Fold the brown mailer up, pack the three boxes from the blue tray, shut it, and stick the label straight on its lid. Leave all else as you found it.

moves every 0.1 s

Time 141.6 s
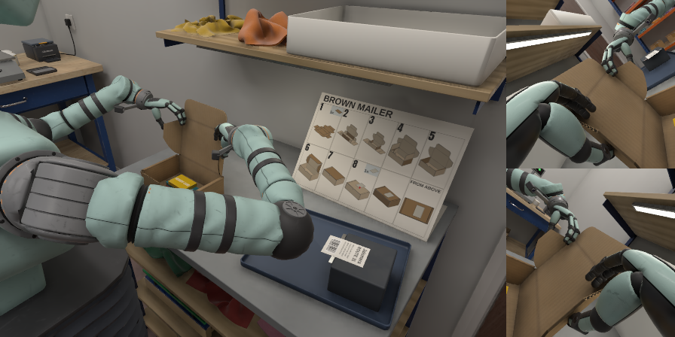C531 R476608459467583545477446581047t511509604i517569605m504568605e512587349 L438608492549583473417553514048t511492604i518431605m504432605e339605475

R487499506499503502500t506499501i500499500 L508500487498497500500t503499500m499500500
R486499507500500500500t505501501 L509499487t503498500m499500500
R488499507501498499500t504501500i500501499m500502500 L508499489501502499500i500501500
R500497498502495498500i500501500m500502500 L498496500503505499500t501498500
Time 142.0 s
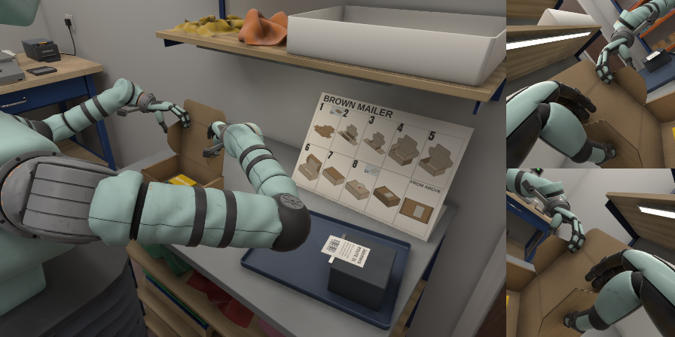C531 R471608462467583545476446581049t514507605i517568605m503569606e511587353 L441608488549583472417554515047t513492604i518432605m503432605e339606474

R514493488502494497500t503498500i500504500m500505500 L487492512503506498500t500500501i500498500m500498500
R524485481502497502500t501498500i500504500m500505499 L479485521498503497500t499502500i500495500m501496500
R529480479502501508500 L477480526493500497500t500501500i500496500m501497500
R530483492502503511500t498494500i500507500m500509499 L490483528489497497500t500506500i500492500m500493500
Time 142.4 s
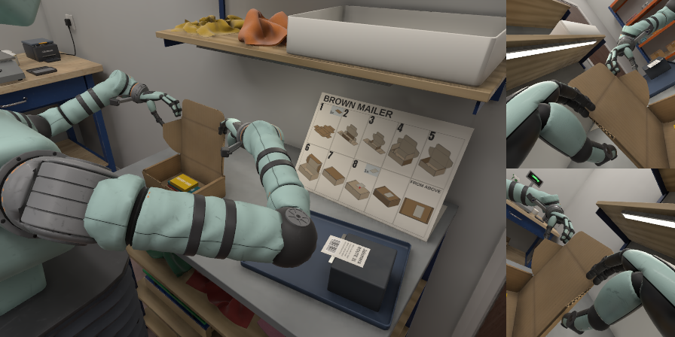C531 R480603455463580547476443579055t516506605i517572605m503574605e512587345 L434603497551580468419557516052t513493604i518429605m504429605e337603476

R527489507501504513500t497495500m500507500 L505489526487495498500t500507500m500493500
R516494509500503509500m500503500 L508495516492497499500t500506500
L503498505i500498500
L499497499500499500500
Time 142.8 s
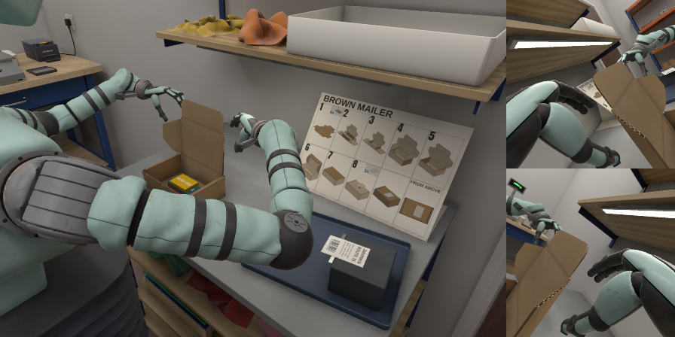C531 R488600458455575548486440579065t513501605i517578605m503579605e511590346 L436600504554575461420560505064t513499604i518422605m504422605e342601478

L498497498
R499498498
hold
L501499500
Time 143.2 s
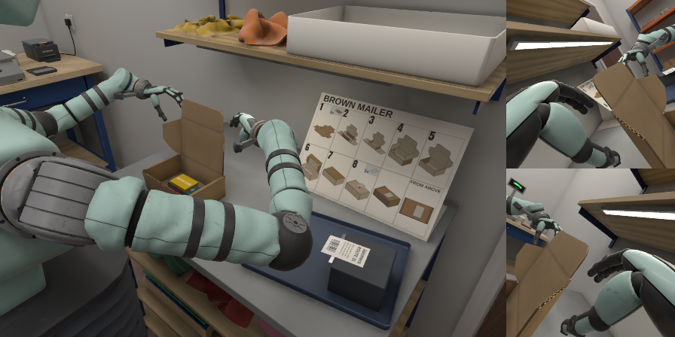C531 R488600458455575549486440579065t513501605i517578605m503579605e511590346 L435600504554575461420560505065t513499604i518422605m504422605e342601478

L501499500
hold
hold
R496503497497503503500t500497500i500503500m500502500 L498503494497497503500t500503500i500497500m500497500
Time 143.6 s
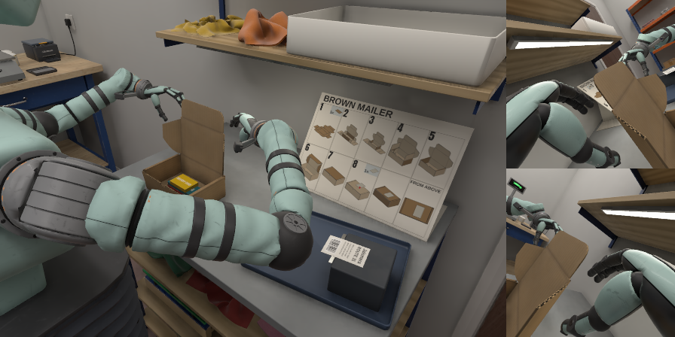C531 R488600458455575549486440579065t513501605i517578605m503579605e511590346 L436600504554575461420560505065t513499604i518422605m504422605e342601478

R492507496493506507500e505489496 L498507490493493506500
R491508496492507508500t500494500i500506500m500506500 L497508488491492507500t500506500i500494500m500494500
R490508497492507508500t500501500i500499500m500500501 L498509488491493507500t500499500i500501500m500501500
R488510501493507508500i500498500 L503510488491493506500m500502500
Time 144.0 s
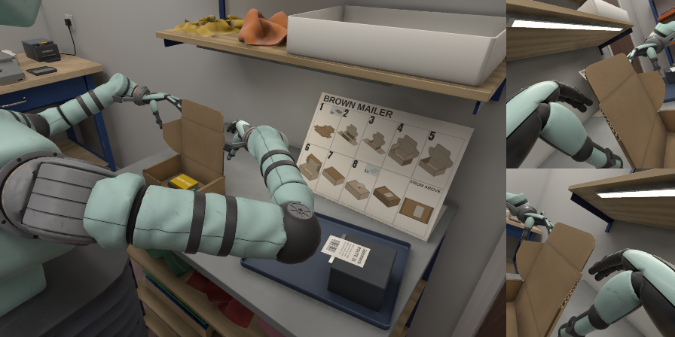C531 R484604456451575545501449586074t513496605i517582605m503583605e513585344 L435604500551575457415551489074t513504604i518417605m503418605e336602477

R487512506494507509500t500502500m500496500 L508512487490493505500t500497500i500502500
R488509508495505509500t500504500i500495500m500495500 L509509489491494504500t500495500i500504500m500505500
R489505507497503507500t500504500i500495500 L509505490492496502500t500497500i500501500m500501500
R489502506498503505500i500495500m500495500 L508502490494498501500t501488501i500508501m500504500
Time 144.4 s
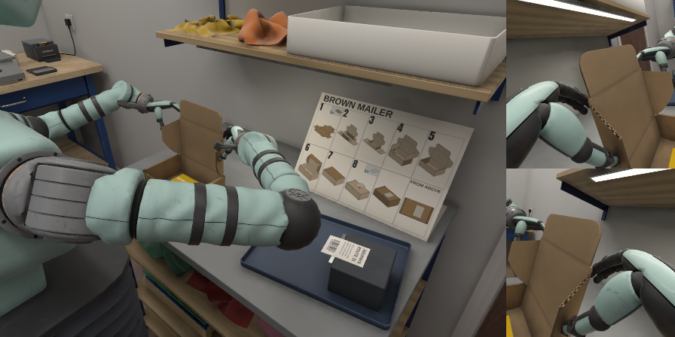C531 R478609460445571543515457589062t512501605i517575605m503577605e514581348 L439609495550571451413543474064t512499604i518422606m504422605e336604475

R490501504498503504500t500504500i500495500m500495500 L507501491496498501500t501482500i500512500m500506500
R492500504497504503500t501504500i500496500m500495500e501487510 L506500492496497502500t502474498i500517499m500509499
R492500504496505504500t501505500i500495500m500495500e500488510 L505500492496495504500t502477497i500514499m500509499
R493500503495505504500m500495500e498503506 L503501494496494505500t502479495i500512498m500507499
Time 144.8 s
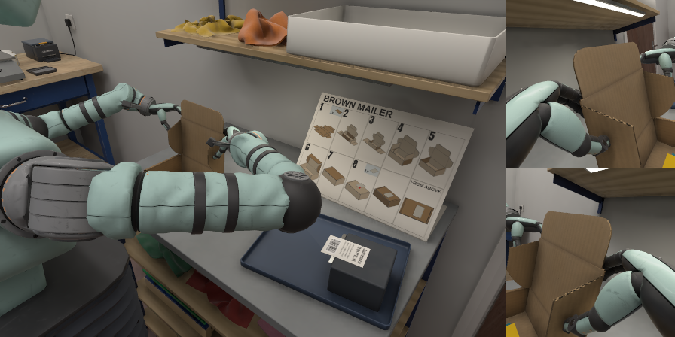C531 R475610462443570543521462590056t512503604i517571605m503572605e514576352 L442609492550570449413538468035t512481604i518435605m504431604e336603476

R494500502494506504500t501505500i500495500m500495500e496517503 L503501495495493504500t501492498i500505499m500502500
R496501501494508505500i500498500m500499500e496520502 L503501496495493504500t500503500i500499500m500498500
R496501502495509505500t502507501i500497500 L503501495495493505500t500508502i500499500m500501501
R496502504493510506500t502509500i500496499m500498499 L505502495493490507500m500504501
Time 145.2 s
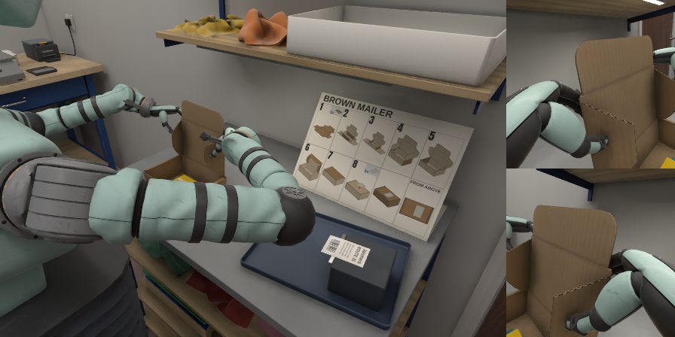C531 R473611463443570543535473590048t511507605i517567605m503569605e513583353 L443611490550570449415527454032t511480604i518437605m504433605e334601477

R496502505491512507500 L506502496492488509500t501504501m500504501
R497502504492511506500t502506500i500496500m500496500 L505502497493490508500m500505500
R498501503493508505500t502506499i500496500m500496500 L504501498495492505500m500505500
R498501502494507504500i500496500m500496500 L503500498495492505500t502500500i500499500m500505500
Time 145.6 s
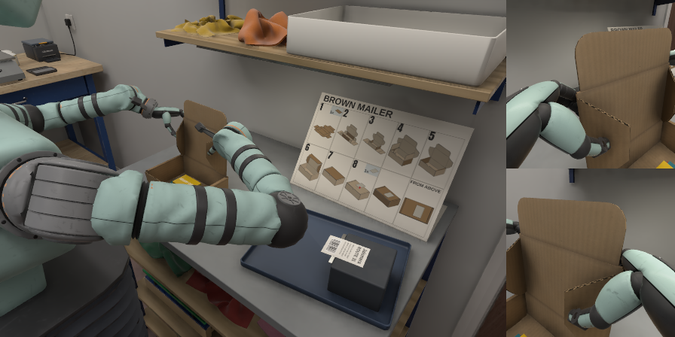C531 R472612465443570543550488586037t512514604i517562605m503564605e510588356 L445612490550570449421512440032t511482604i518437605m504439605e334596479

R498500502494508504500t501506500i500496500m500496500 L503500498495493505500t502501500m500505500
R498500502494508505500t501505500i500496500m500497500 L503500498495492505500m500505500
R499501502493508505500t501506500i500496500m500497500 L503500498494491506500m500505500
R499501502493509505500t501507499i500494499m500496499 L503500499494491507500m500505500
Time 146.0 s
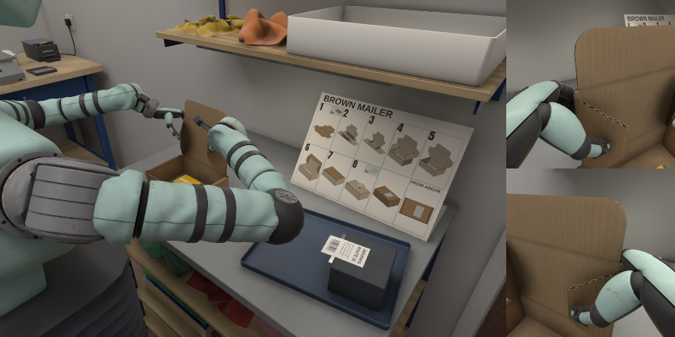C531 R472613466443570543559498581030t512518604i517559605m503561605e509589359 L447613489550570449428502431031t511484604i518436605m504444605e335593481

R499501502493509505500t501507499i500494499m500496500 L503501500494491507500t502500500m500505500
R499501502492509505500t501508499i500493499m500495500 L503500500494492506500t502494499i500503500m500501499
R499501502492508505500t502508499i500493499m500496500 L502500499495492506500t502492499i500504500
R499501501493508505500t502509498i500492498m500495499 L502499499495491506500t502491499i500505500m500501499
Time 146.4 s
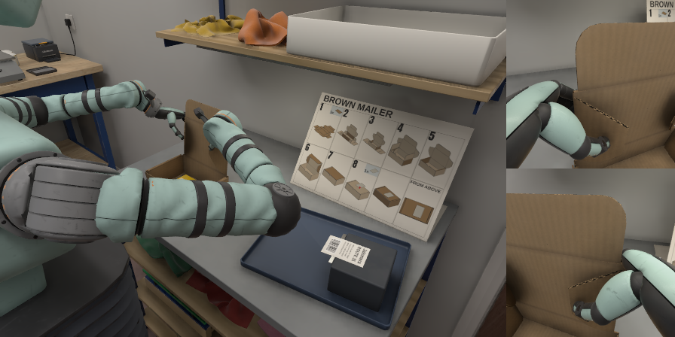C531 R473613468444570544570513570018t512524603i518554605m503555605e508588363 L448614490550570449439487422026t512480604i518439605m504445605e338590482

R499502501493508505500t502510498i500491498m500495499 L502499500495492506500t502492499i500504499m500503499
Rt501509498i500490498m500494499 L501499500497495504500t501493499i500504499m500505499
Rt501508498i499490497m500494498 L500499500499499501500t501492499i500504499m500506499
R498500497502496499500t500508498i499489497m500493498 L499498499503504497500t501492499i500504500
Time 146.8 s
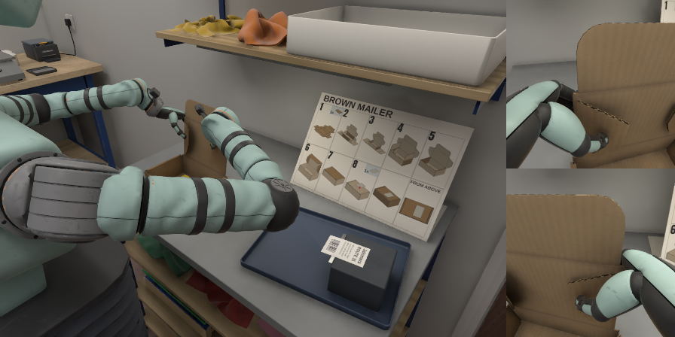C531 R473613468444570544573517566006t513530602i517548604m503550604e508587365 L448614490550570449444482420017t512476604i518444604m504449604e340589483

R498499496506491496500t500509497 L497497498506508494500t501491498i500504500m500505499
R498498495507490494500t500510496i500491497 L496497498507510493500t501491498i500504500m500505499
R499498495508490494500t500509497i500493497 L497496498507510493500t500494499m500504499
R499497495508490494500t500503499i500498499m500499500 L497496499507509493500t500499500i500499500m500501499
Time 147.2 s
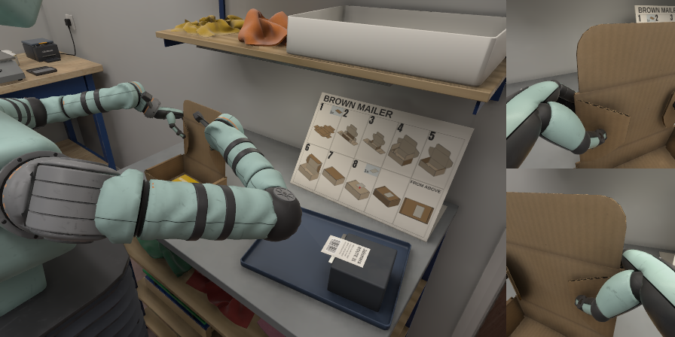C531 R472613467443570544564503577005t514530603i518547604m503548603e509589361 L447613489550571449431496428011t513472603i518448604m503450605e337591482

R500497495508490494500t499500500i499500500m500501500 L496496499506509493500t500502500m500501499
R501497494507491495500t499499500i499500500m500502500 L494497499506509494500t500503500i500497500m500499499
R502496493506492495500t499501500i500498500m500501500 L494496501506508494500t499500500i500499500m500502499
R502496492506492495500t500501499i500499499m500501500 L493496501505507494500t500499500m500501500
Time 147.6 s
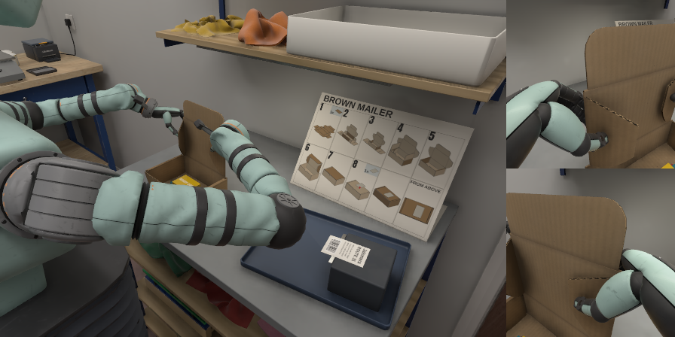C531 R473612465444570543553490585009t513528603i517549605m503549603e510589357 L445612490550570449423510437017t512476604i518445604m503448605e334594480

R504496492506493496500t500500499i500500499m500502500 L492496501504507495500t500501500i500498500m500499500
R507497490t499492500i500509500m500510501 L490498505t501509500i500491501m500491500
R512496487t499495501i501506500m500505501 L487497510501501499500t501503501i500497501m500493500
R520490483503496498500t499489501i501511500m500509501 L481491517503504497500t500507500i500492500m500490500
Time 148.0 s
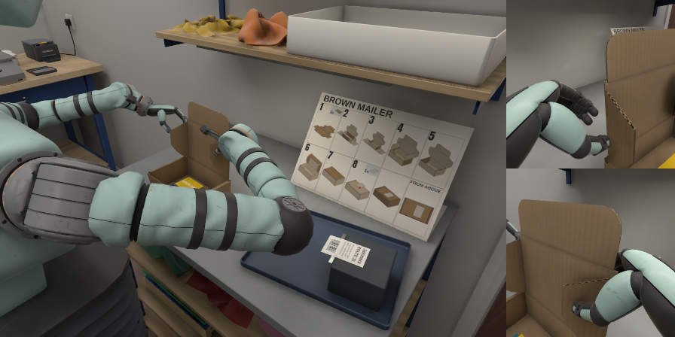C531 R477611460443570543547485587022t513522604i518556605m503556604e512587351 L440611494550570449420515442027t512481604i518440605m503442605e330594479

R524483480505492494500t499493501m500503501e511467478 L478484523506509495500t500503500i500497500m500496500
R519473485500497492500t500488500i500510500m500509501e509463487 L483488527508513497500t500508500i500491500m500492500
R510467491493503491500t500496501i500502501m500504501 L490497527508515500500t500503500i500497500m500498500
R504466497489506491500t500495500i500505501m500508500 L494507523508516501500t500507500i500493500m500493500
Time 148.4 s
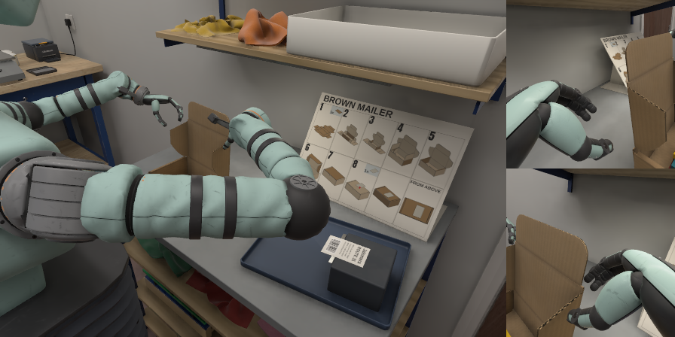C531 R485600455452578540544482588039t512512604i518564605m503563605e516573345 L433608506542574448411524462039t512486604i518433605m503435605e333594480

R501465502489507491500t501500500i500501501m500504500 L495513518508516501500t500503500i500497500m500497500
R498465507489506490500i500502500m500504500 L497517509509516501500t500508500i500492500m500492500
R495465511488506490500m500501500 L499519502509516502500t501502500i500498500m500498500
R493466514489507490500 L500519499509515502500t501507500i500494500m500493500
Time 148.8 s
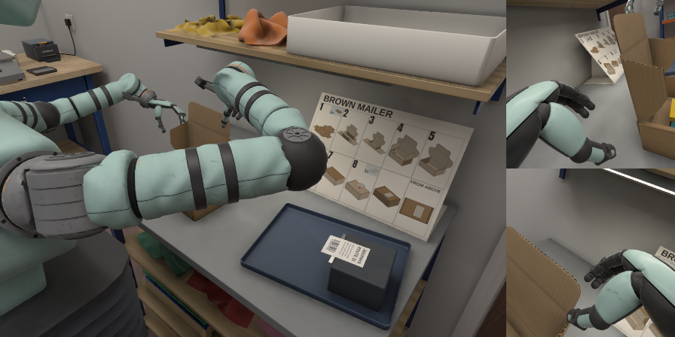C531 R484585459467590529551491586042t513512604i518566605m503567605e515558354 L432617510528581449404526489051t513492604i518427605m503430605e343594481

R491469517489507489500 L501518498509515502500t500502500i500499500m500498500
R486477520489507489500 L503518497509516502500t500506500i500495500m500494500
R480486523489507490500t500502500i500499500 L505517496509516502500t500502500i500500501m500498500
R476494524489506490500t499501500m500499500 L507515494509516502500t500506500i500496500m500495500
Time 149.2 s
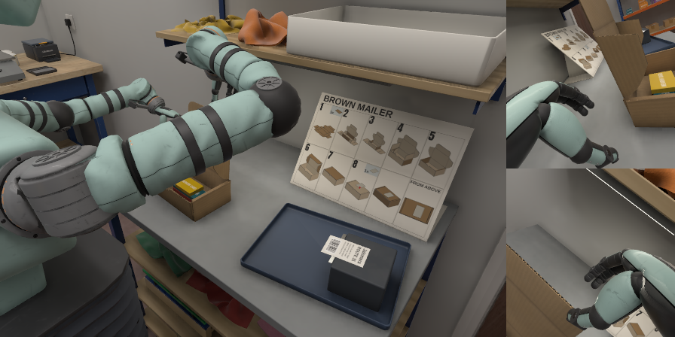C531 R479578467482597517558496582042t513512604i518566605m503567605e507546373 L433625509516587454404524512059t513496604i518423605m503425605e354594481

R474500524489506490500 L510513492509516502500t500502500i500499500m500498500
R474503524490507490500 L513509490509515502500t500505500i500496500m500495500
R475503522491507490500 L516506488509515502500t500502500i500498500m500498500
R484502512494504494500 L517504487509516501500t500505500i500496500m500495500
